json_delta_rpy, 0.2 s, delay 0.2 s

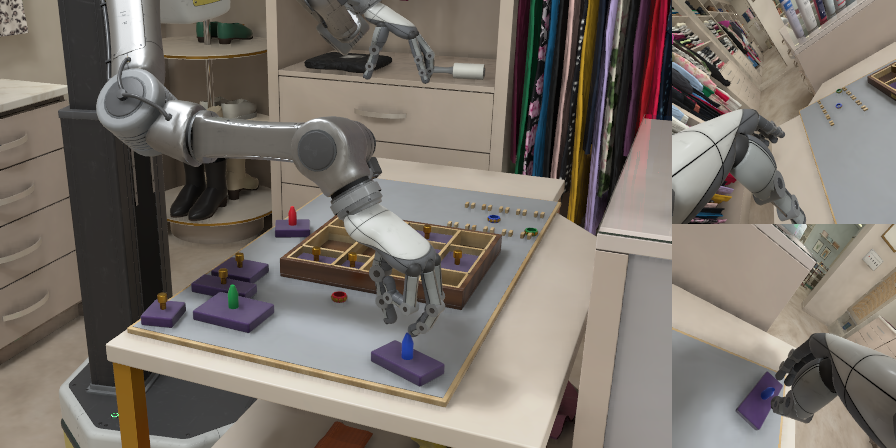R 597 -673 84, 0 0 -100, 90 -43 0, 24, tips 15 30 134, 25 70 136, 6 71 135, -11 43 71. L 475 105 242, 0 0 -100, -100 0 0, 104, tips 9 10 133, 25 -112 135, 6 -113 135, -11 -113 131. Base. Camera 701 -1606 563, -19 92 -35, 98 20 0

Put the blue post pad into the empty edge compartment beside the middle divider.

{"right": {"position": {"x": -0.5, "y": -0.4, "z": -8.2}, "grip": 0.21, "ring": {"ring_x": 0.0, "ring_y": 0.0, "ring_z": 1.3}}}
